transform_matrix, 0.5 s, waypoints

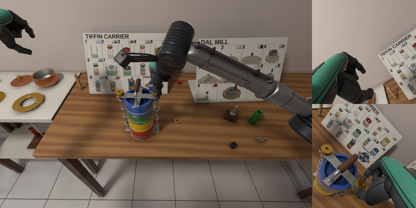R 478 -3 226, 0 0 -100, 98 19 0, 12, tips 15 28 124, 15 65 126, 6 45 63, -10 43 56, -22 42 51. L 557 383 351, 53 0 -85, -85 0 -53, 25, tips 15 -19 124, 15 -75 126, 6 -43 74, -10 -40 66, -22 -39 60. Base. Head 0 42. Camera 112 0 542, 70 0 -72, 0 -100 0
right matrix: -0.194 0.981 -0.002 0.478 0.981 0.194 -0.002 -0.003 -0.002 -0.003 -1.000 0.226; gripper: 0.012; thumb: 0.015 0.028 0.124; index: 0.015 0.065 0.126; middle: 0.006 0.045 0.063; ring: -0.010 0.043 0.056; little: -0.022 0.042 0.051
left matrix: 0.004 -0.849 0.528 0.557 -1.000 -0.004 0.001 0.383 0.002 -0.528 -0.849 0.351; gripper: 0.025; thumb: 0.015 -0.019 0.124; index: 0.015 -0.075 0.126; middle: 0.006 -0.043 0.074; ring: -0.010 -0.040 0.066; little: -0.022 -0.039 0.060
base: 0.000 0.000 0.000
head: 0.000 0.734

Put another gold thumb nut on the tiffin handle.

right matrix: -0.182 0.983 -0.010 0.478 0.983 0.182 0.000 -0.003 0.002 -0.010 -1.000 0.226; gripper: 0.014; thumb: 0.015 0.026 0.124; index: 0.015 0.066 0.126
left matrix: 0.005 -0.852 0.523 0.557 -1.000 -0.005 0.002 0.382 0.001 -0.523 -0.852 0.351; thumb: 0.016 -0.019 0.124; index: 0.015 -0.074 0.126; little: -0.021 -0.039 0.059
